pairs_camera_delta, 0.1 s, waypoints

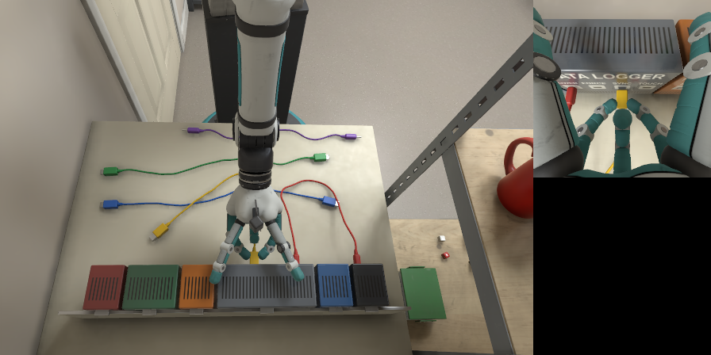R -25 152 692, -2 94 35, -63 -28 72, 91, tips 0 -125 123, 111 -36 129, 9 11 146, 13 -17 93, -14 -5 146. Base. Camera 756, 6 -43 -90

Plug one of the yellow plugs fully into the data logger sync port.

position x=+0 y=+0 z=+0 grip=-1 thumb thumb_x=+0 thumb_y=+0 thumb_z=+0 index index_x=-1 index_y=+0 index_z=+1 middle middle_x=+4 middle_y=+6 middle_z=+0 ring ring_x=+0 ring_y=+0 ring_z=+0 little little_x=-3 little_y=-1 little_z=+0 | base forward=+0 left=+0 turn_left=+0.0
